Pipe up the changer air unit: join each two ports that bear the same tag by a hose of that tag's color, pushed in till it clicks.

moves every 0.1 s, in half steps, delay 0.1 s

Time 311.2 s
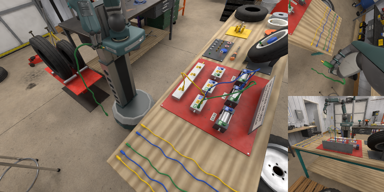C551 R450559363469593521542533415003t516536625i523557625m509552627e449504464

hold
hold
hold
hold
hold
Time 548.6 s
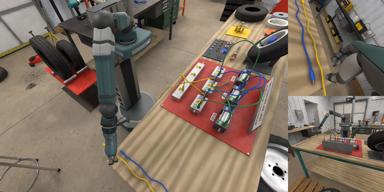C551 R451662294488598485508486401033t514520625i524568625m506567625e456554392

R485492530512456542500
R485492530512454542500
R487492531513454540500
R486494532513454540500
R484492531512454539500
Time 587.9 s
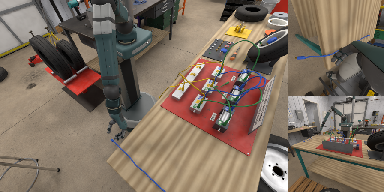C551 R447656318438569462578548460028t515525624i524567625m506568625e459536402

R472502539512450532500
R472516536514452530500
R477544527510462522500
R486570517507474514500
R494578508505488507500
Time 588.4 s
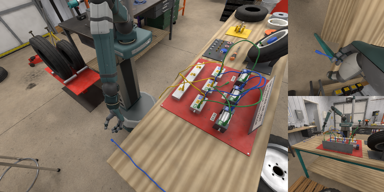C551 R441661327441558443572570497028t515525624i524567625m506568625e457534403

R499570502
R502552501
R503536500
R501518498
hold
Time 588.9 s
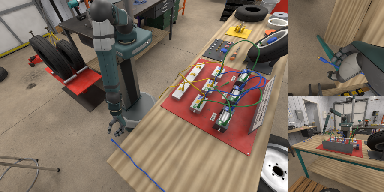C551 R441676327442558442570571500028t515525624i524567625m506568625e456545396

hold
R502500501500498500500
hold
hold
R500512500497502500500
R500528500496502499500
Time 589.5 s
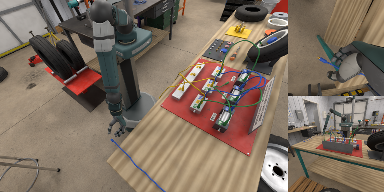C551 R441676327442557442570571501028t515525624i524567625m506568625e456546396

R499544502494502500500
R498550499493502499500
R495548493493502499500
R495540488494502500500
R492526482497502500500
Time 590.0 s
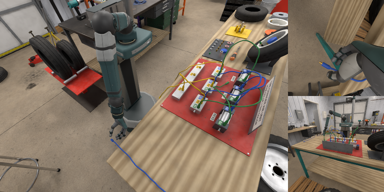C551 R440686326441555440571571496028t515525624i524567625m506568625e455555392

R491514479
R493506484500502500500
R495502488
R498502493
hold
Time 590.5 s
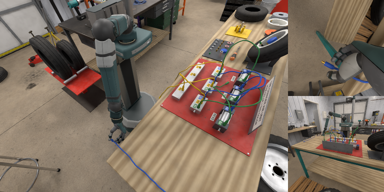C551 R438690322440554441571571494028t515525624i524567625m506568625e454560390

hold
Rt500504500i500495500m500496500
hold
Ri500495500m500496500
Rt500503500i500495500m500496500
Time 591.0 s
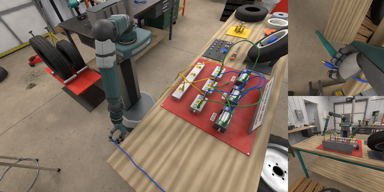C551 R438691322441554440571571494021t515528624i524563625m506565625e454561390

Rt500503500i500495500m500496500
Rt500503500i500495500m500496500
Rt500504500i500495500m500496500
Rt500504500i500495500m500496500
Rt500499500i500498500m500496500
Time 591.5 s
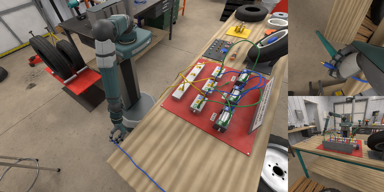C551 R438691322441554440571571494011t515532624i524557626m506559625e454561390

Ri499500499m500496500
Rm500496500
Rm500496500
Rm500496500
Rt501506499i500498500m500499499
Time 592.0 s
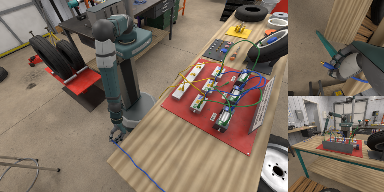C551 R438691322441554440571571494010t515530624i524557625m506554625e454561390

Rt501513497i499495499m500497498
hold
Rt501509498
hold
Rt501509497i499495498m500496498
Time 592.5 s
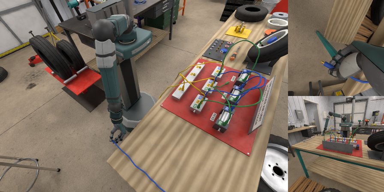C551 R438691322441554440571571494006t515533624i524556625m506553625e454561390

Ri499494498
Rt501510497
Rt501511497m499495498
hold
hold
